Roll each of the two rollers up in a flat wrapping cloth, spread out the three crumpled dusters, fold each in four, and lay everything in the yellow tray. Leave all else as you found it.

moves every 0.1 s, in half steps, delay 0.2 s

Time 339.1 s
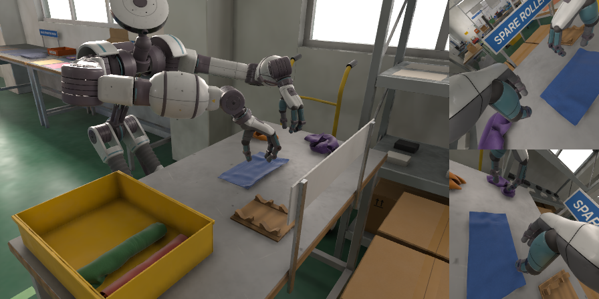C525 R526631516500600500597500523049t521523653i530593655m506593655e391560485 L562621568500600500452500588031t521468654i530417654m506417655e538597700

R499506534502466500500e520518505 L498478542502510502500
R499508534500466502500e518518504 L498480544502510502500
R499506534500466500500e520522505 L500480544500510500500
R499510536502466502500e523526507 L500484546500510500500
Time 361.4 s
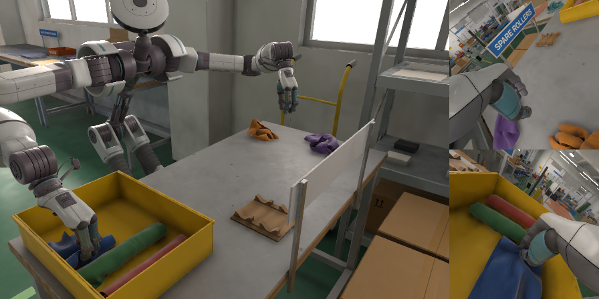C525 R410646408511599492578486439000t521548652i529567654m505563654e294572496 L561610593500600500471500596031t521468654i530417654m506417655e533589724

hold
Rt503526490
hold
Rt503519492i498490495m501495497
R502500498t501504498i498501499m501506500
R503500496502500502500t500491500i499511500m500514500
R505500497503500505500t501487501i500513501m500515500
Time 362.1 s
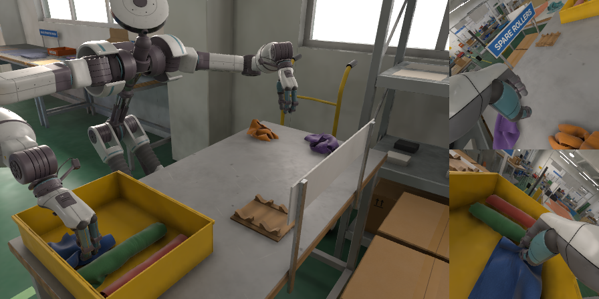C525 R410645408511599492578486439000t521549652i531566654m505563654e294572496 L561610593500600500471500596031t521468654i530417654m506417655e533589724

R507496495503500505500t500487502i500512502m500511501
R509490493503500505500t500494501i500505501m500504501
R509486491503500505500i500501500
R511486491503500505500i500499500e518488488
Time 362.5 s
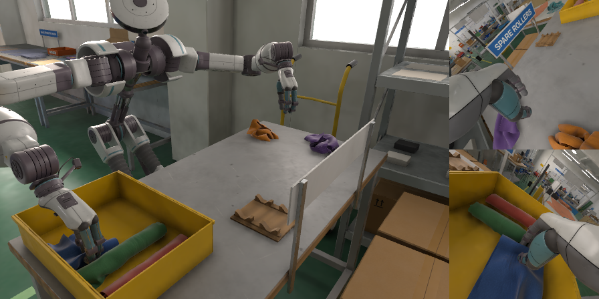C525 R410645408508599493578489439020t521538653i530579655m506579654e296572495 L561610593500600500471500596031t521468654i530417654m506417655e533589724

R507492495i500499500e512488489
Rt500501500
R498500500
R500498500
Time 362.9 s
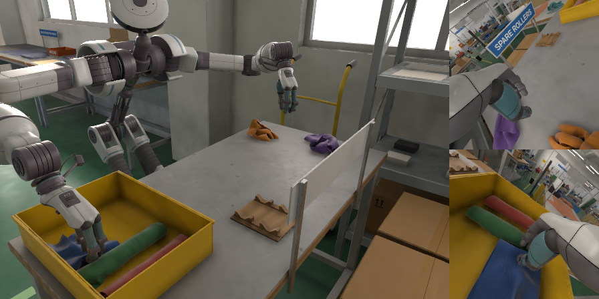C525 R412643406506600495579493439023t521536653i530580655m506580655e300570493 L561609593500600500471500596031t521468654i530417654m506417655e533588724

hold
R502498500
R502474498503500505500
R504442501507500509500
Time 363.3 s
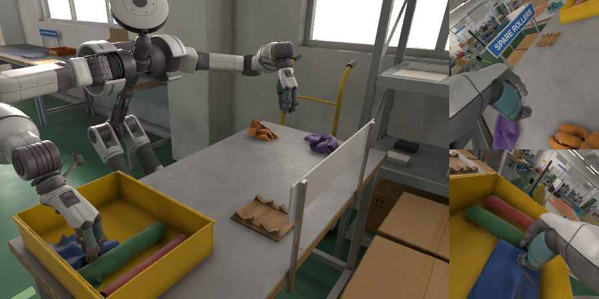C525 R412643406506600495579493439022t521537653i530579655m506580655e300570493 L561609593500600500471500596031t521468654i530417654m506417655e533589724

R501422508507500509500
R493422519505500507500
R482428528
R475432535504500503500
